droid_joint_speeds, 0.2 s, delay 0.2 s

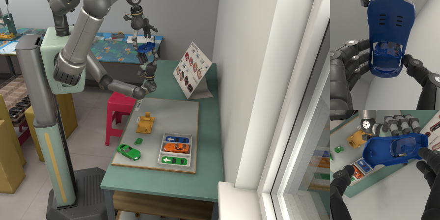R joints 154 20 -109 106 -65 48 138, 442 -20 502, 18 15 -97, 68 69 23, 104, tips 0 -61 145, 23 60 146, 0 60 147, -23 103 129. L joints 24 2 -51 86 66 70 62, 477 31 438, -4 1 100, 70 -72 4, 52, tips 0 38 145, 23 -31 146, 0 -32 146, -23 -32 146. Torso joints 773. Base. Camera 223 -1397 995, 20 81 -55, 97 -23 2

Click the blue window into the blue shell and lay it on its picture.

[-0.04, 0.07, 0.04, 0.11, 0.04, -0.12, 0.08, 0.17, 0.000, 0.000, 0.000, 0.000, 0.000, 0.000, 0.000, 0.000, 0.000, 0.000, 0.000, 0.000, 0.00, 0.00, 0.00, 0.00, 0.00, 0.00, 0.00, 0.70, 0.000, 0.000, 0.000, 0.000, 0.000, 0.000, 0.000, 0.000, 0.000, 0.000, 0.000, 0.000, 0.000, 0.000, 0.000, 0.00]
